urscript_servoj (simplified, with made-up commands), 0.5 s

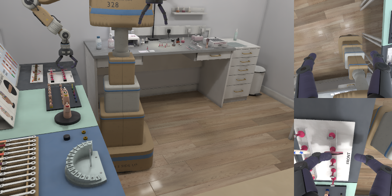R joints -4 77 -65 128 -30 -48 7, 77 -377 813, 0 0 -100, -18 98 0, 48, tips 0 -32 130, 0 32 130. L joints 125 11 -104 91 -84 33 -103, 386 136 1186, 0 0 -100, 0 -100 0, 126, tips 0 75 146, 0 -74 147. Torso joints 612. Base. Camera 1801 -176 1412, -88 19 -43, 18 98 5
right: servoj([-0.0756, 1.3364, -1.1296, 2.2278, -0.5284, -0.8363, 0.1169])
right: rq_move(158)
right: set_thumb([0.000, -0.032, 0.130])
right: set_index([0.000, 0.032, 0.130])
left: servoj([2.1744, 0.1990, -1.8118, 1.5799, -1.4612, 0.5821, -1.8023])
left: rq_move(0)
left: set_thumb([0.000, 0.075, 0.146])
left: set_index([0.000, -0.074, 0.147])
set_torso([0.612])
set_base([0.000, 0.000, 0.0000])

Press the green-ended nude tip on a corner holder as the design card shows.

right: servoj([-0.0496, 1.4026, -1.1120, 2.3346, -0.6199, -0.8481, 0.2253])
right: rq_move(159)
